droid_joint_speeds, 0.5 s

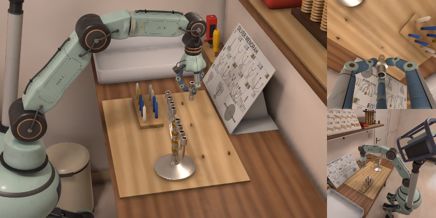R joints -3 23 65 -1 80 -90, 555 31 182, 0 0 -100, -6 100 0, 23, tips 0 -19 146, 17 10 145, -17 10 146. Torso joints 143. Base. Camera 27 -1601 1201, 21 81 -54, 97 -25 0

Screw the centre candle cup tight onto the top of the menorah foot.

[0.35, -0.30, 0.10, 0.07, 0.19, -1.00, 0.94, 0.000, 0.000, 0.000, 0.000, 0.000, 0.000, 0.000, 0.000, 0.000, 0.000, 0.000, 0.000, 0.000]
